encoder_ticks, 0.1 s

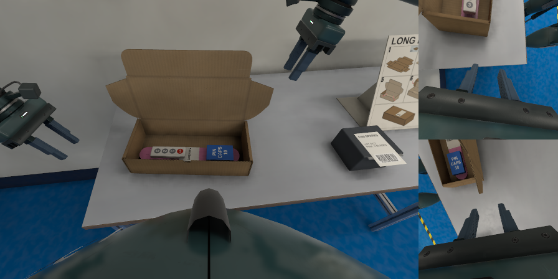R joints 105 40 -98 72 114 -87 -57, 555 -212 242, -1 27 -96, 100 0 -1, 40. L joints 108 79 -118 100 120 -75 -85, 396 353 126, -6 -47 -88, -99 14 -1, 40. Torso joints 377. Base. Head 0 50. Camera 106 1 500, 64 0 -77, 0 -100 0
3242,2499,929,2872,3344,1062,1399,40,3277,2950,702,3183,3417,1200,1076,40,377,0,0,2048,2047,2617

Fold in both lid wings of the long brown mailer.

3242,2499,929,2872,3344,1062,1398,40,3277,2950,702,3183,3417,1200,1077,40,377,-4,24,2041,2047,2617
